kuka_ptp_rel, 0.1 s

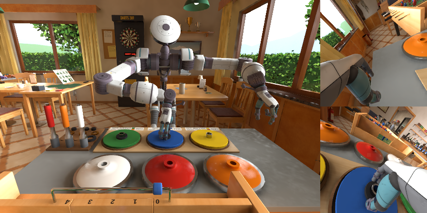R joints 103 29 -100 119 -147 96 -67, 623 1 50, 1 0 -100, 94 -34 0, 62, tips 22 16 153, 30 98 155, 5 100 155. L joints 94 87 -75 109 56 -56 54, 665 576 172, -1 0 -100, -94 -35 1, 35, tips 21 -20 153, 21 -96 155, 8 -54 93. Torso joints 406. Base. Camera 1502 -51 505, -96 1 -29, 1 100 1

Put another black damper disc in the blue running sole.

R: GRIP(65.3)
R: SET_thumb({thumb_x 0.0, thumb_y -1.3, thumb_z 0.0})
R: SET_index({index_x 0.0, index_y 1.4, index_z 0.0})
R: SET_middle({middle_x 0.0, middle_y 1.4, middle_z 0.0})
L: GRIP(35.0)
